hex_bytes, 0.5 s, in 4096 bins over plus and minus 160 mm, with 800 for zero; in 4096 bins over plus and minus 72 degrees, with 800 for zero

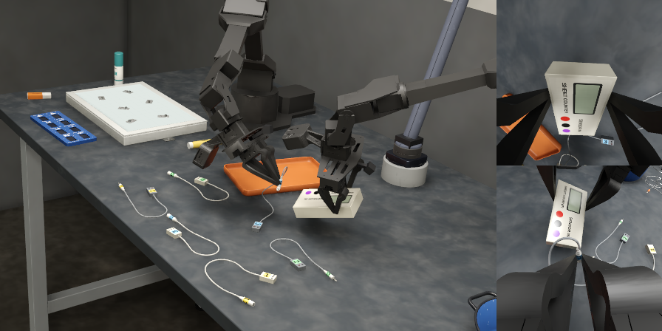R 93 643 1401, 63 69 -36, -34 -17 -92, 5. L 217 657 1364, 7 97 23, -39 24 -89, 59. Camera 734, 3 40 92, 100 -7 0

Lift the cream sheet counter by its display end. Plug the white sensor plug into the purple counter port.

A394976F68F2956911FFF7536FD62F7217366F740F
